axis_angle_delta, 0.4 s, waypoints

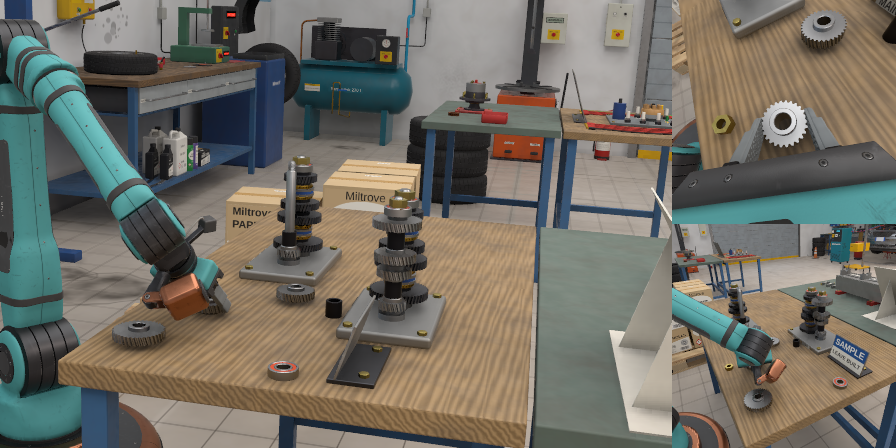R 445 -79 20, 18 68 -71, 97 -26 0, 56. Base. Camera 983 -1557 536, -20 95 -23, 97 22 5

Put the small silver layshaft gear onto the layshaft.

position: 0.3 1.1 2.8; rotation: -0.82 0.57 -0.01 0.3; gripper: 4.4
base: 0.0 0.0 0.0
